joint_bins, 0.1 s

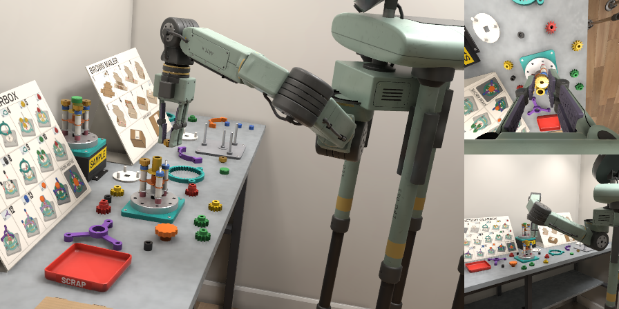R joints -52 113 72 109 66 100 67, 651 -53 171, 4 6 -100, -77 64 1, 23. Torso joints 577. Base. Camera 951 1309 600, -30 -90 -31, -95 29 10

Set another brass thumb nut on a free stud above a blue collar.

127 129 131 128 129 127 120 37 128 128 128 128
